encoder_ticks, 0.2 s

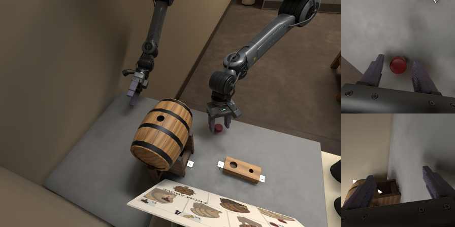R joints 2 11 -37 60 0 19 -98, 485 -41 874, 79 55 -28, -5 -40 -92, 94. L joints -26 8 -4 99 13 -68 -119, 268 316 839, 7 17 -98, 92 -39 0, 56. Torso joints 656. Base. Camera 645 580 1455, -33 -56 -76, -80 59 -9
2070,2168,1630,2725,2042,2266,936,94,1750,2135,2005,3169,2201,1270,699,56,656,0,0,2048

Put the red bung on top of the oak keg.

2070,2168,1630,2724,2042,2267,936,94,1756,2127,2012,3154,2203,1283,686,16,656,0,0,2048
